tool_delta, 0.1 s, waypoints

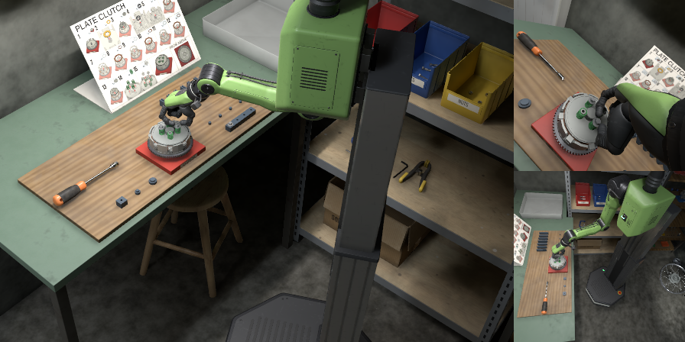R -183 1354 1615, 0 100 0, -90 0 44, 2, tips 11 34 106, 25 58 108, 7 44 69, -10 42 61. Base. Camera 2317, 3 69 73, 100 -4 0

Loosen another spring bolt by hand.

R500500501499500500498t508503499i493496498m500500501r500500500 B500500500
